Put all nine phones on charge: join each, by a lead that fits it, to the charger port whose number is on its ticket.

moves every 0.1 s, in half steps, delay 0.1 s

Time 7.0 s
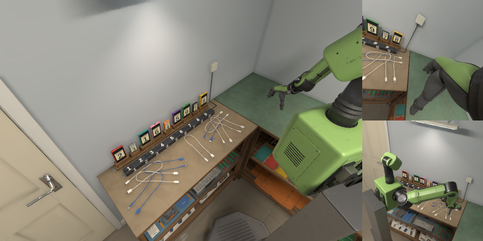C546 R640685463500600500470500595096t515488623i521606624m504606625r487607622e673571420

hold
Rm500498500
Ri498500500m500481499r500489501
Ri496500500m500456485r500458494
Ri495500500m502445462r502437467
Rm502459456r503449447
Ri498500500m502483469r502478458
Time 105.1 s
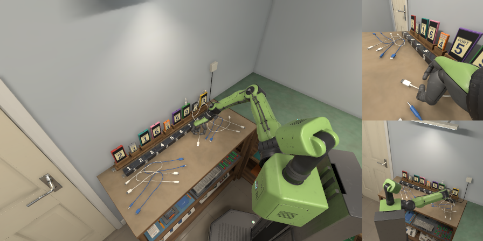C546 R529754459496590456400500508007t518532606i518562607m507544574r490541566e602664454

hold
hold
R501516480496510500500
R501530464493520501500
R500534462498518499500
R498526474507510499500
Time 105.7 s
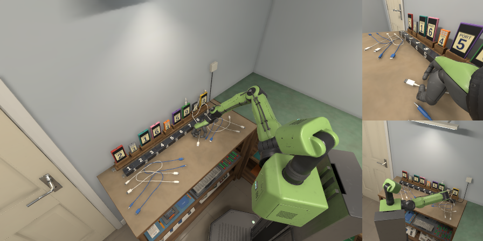C546 R529758454492588454401500516007t518532606i518562607m507544574r490541566e604666454

R496520482513504498500
R497516489513502498500
R499510497510502498500
R500506500
R500504500503500499500
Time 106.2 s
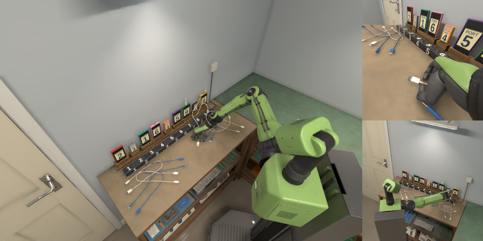C546 R528762451492592462402500520007t518532606i518562607m507544574r490541566e604666454

hold
hold
Rt500503501i500497501
Rt500504501i500496501
Ri500495500
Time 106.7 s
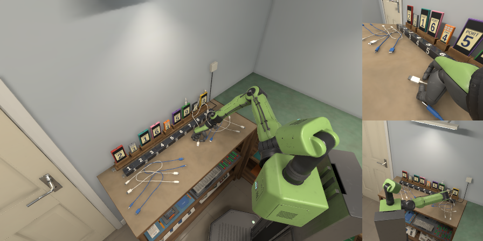C546 R528762451493593463402500520004t518533607i518560608m507544574r490541566e604666454

Rt500503500i501495500
Ri501495500
Rt499502500i500495500
Rt499498500i500497500
Rt500506496i501493496m500500498r500500499
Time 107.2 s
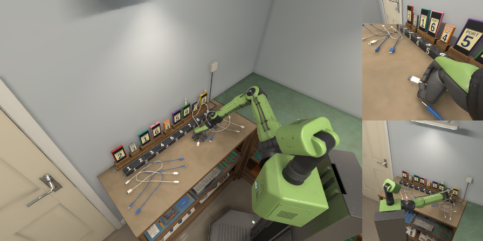C546 R528762451493593463402500520000t518536606i519553608m507544574r490541566e604666454

Rt501515491i503486490m500500497r500500497
Rt502517490i503485489m500500497
Rt502513494i503489493m500500497r500500497
Rt501511495i502490494m500500497r500500497
R500500500t501509496i502491495m500500497
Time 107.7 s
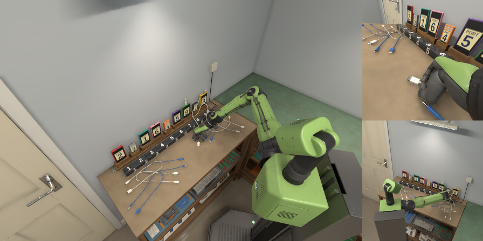C546 R528763451493593463402500520000t518537606i519552607m507544570r490541562e604666454

R500494500495500502500t501512494i502489493m500500497r500501497
R500488500490498502500t502514492i503487491m500500497r500501497
R500476500485496503500i503487491m500500497
R499468502479494505500t501510495i502490494m500500497r500501497
R500464500478494504500m500500497
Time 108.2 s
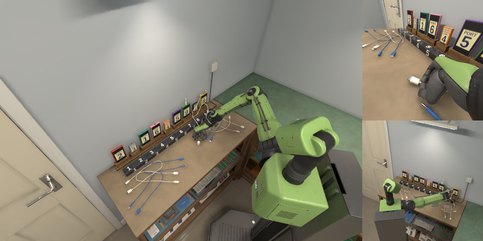C546 R528759451492589455402500518000t517538606i519552608m507544566r490542558e605666454

R500468500480496503500t502511494i503489493m500501498r500501498
R500476500489498503500i502490493m500501498r500501499
hold
hold
Rt501511494
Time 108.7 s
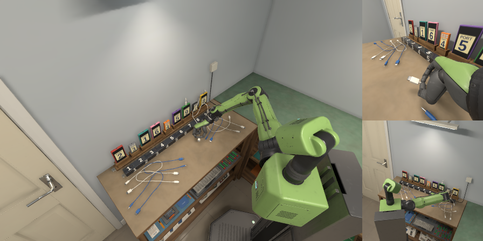C546 R528753451491583446401499515000t518538606i520552608m507545562r490543556e606667454

hold
hold
hold
hold
hold
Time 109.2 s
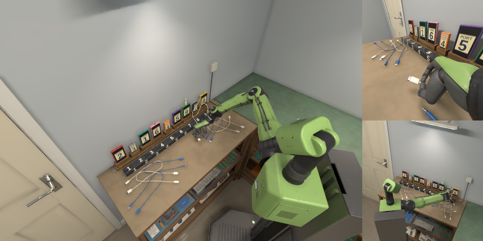C546 R528753451491583446401499515000t518538607i520552608m507545562r490543556e606667454

hold
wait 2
R500498500
R500492500
R500478500e497478501
R501462498e497462501
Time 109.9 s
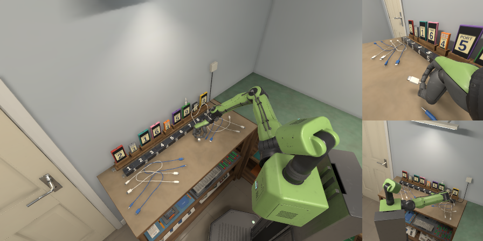C546 R528752451491583446401499515000t518538607i520552608m507545562r490543556e606665454

R501450498e497452501
R501442498e496448500
R501440498500500500500e496448500
R501444498e497450501
R503448499e498452499
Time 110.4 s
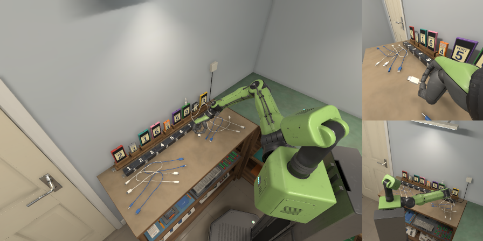C546 R528741451491583445401499514000t518538607i520552608m507545562r490543556e606654454

R504446497e498452499
R504448497e498452499
R504450497e500452500
R504454497e500454500
R504464497e502458501
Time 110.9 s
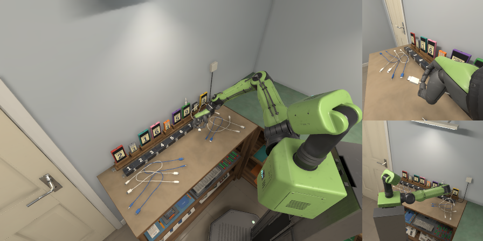C546 R528728451491583445401499514000t518538607i520552608m507545562r490543556e606642454

R503480499
hold
hold
hold
R498498499
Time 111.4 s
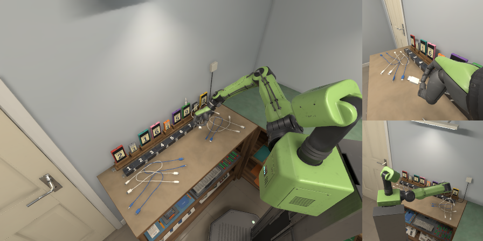C546 R528723451491583445401499515000t518538607i520552608m507545562r490543556e606637454

hold
R500492500498498499500
R502484505493498501500
R502474510488498501500
R504464514486498501500
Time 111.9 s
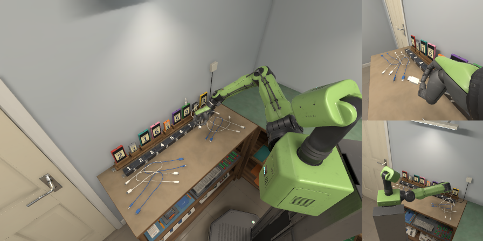C546 R528721451492582443401500514000t518538607i520552608m507545562r490543556e606636454

R506456514483496502500
R508454515483494502500
R509454516483494502500
R509450516483494502500
R512448515483494502500
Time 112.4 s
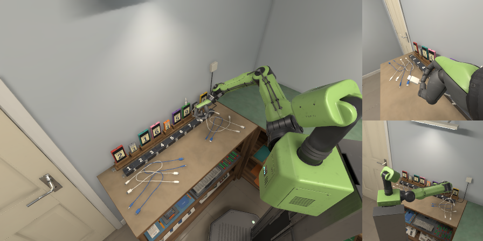C546 R530711455493573433401500510000t517538606i520552608m507545562r490543556e606636454

R515446515483494502500
R516444517484494501500
R517442518486494501500
R517442518486494501500t502513493i502487492
R520442517486494501500t502515491i502486490
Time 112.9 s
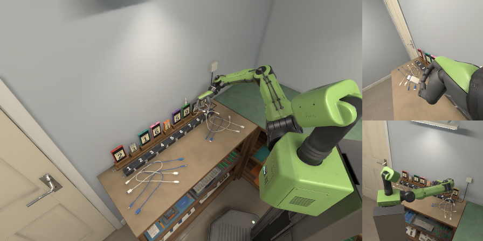C546 R534697459495563423400499505000t517538607i520552608m507545562r490543556e607635454

R520440517487494502500t503517489i503484488
R519440519489496503500t503519488i504482486
R519440519492496503500t503518489i504483487
R520440517492496503500t503515491i503486490
R520440517494496503500t503514491
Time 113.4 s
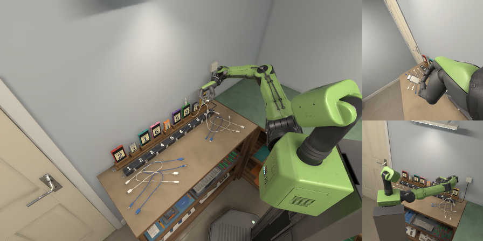C546 R538681464497555417400497502000t517538607i519552609m507545562r490543556e607633454

R520440517495496504500t502512493i502488492
R520440517495498504500t502511494i502489493
R520440517495498504500i502489492
R522440518497500505500
R522440518500500504500
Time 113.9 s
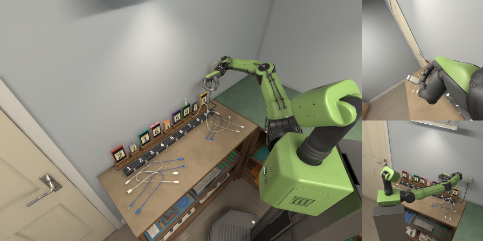C546 R544666469497551414400493499000t517538607i520552609m507545562r490543556e607631453

R520440517500500504500
R518440517502502505500
R518442517502502505500
R518446517503504506500
R518448514503504506500
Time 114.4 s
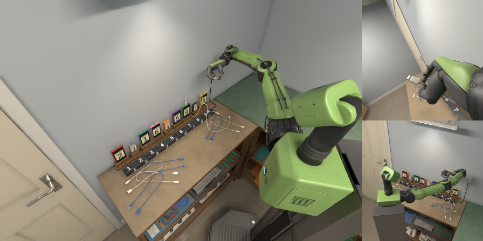C546 R549651474494552415401489501000t517538607i519552609m507545562r490543556e607627453

R518448514503504506500
R518446514505506507500
R518446514505506507500
R518446514505508507500
R516444513507508508500
